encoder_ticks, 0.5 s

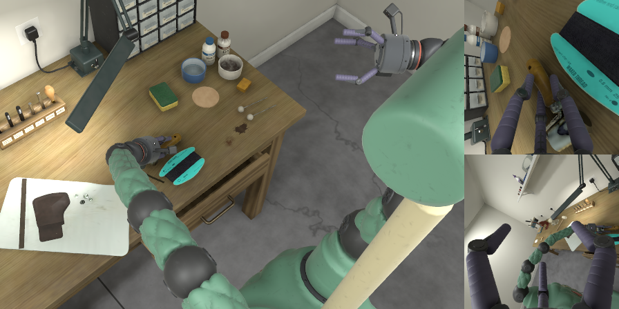R joints 62 -23 5 118 71 98 85, 331 -345 756, 74 67 -7, 60 -70 -40, 102. L joints -6 84 15 35 47 44 40, 702 -163 160, 14 -78 -61, -91 15 -39, 31. Torso joints 285. Camera -45 432 1525, 35 -44 -83, -69 -72 9
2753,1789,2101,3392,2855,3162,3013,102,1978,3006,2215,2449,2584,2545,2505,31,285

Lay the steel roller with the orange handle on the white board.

2755,1787,2101,3393,2855,3163,3013,102,1975,2889,2257,2533,2586,2533,2501,0,285
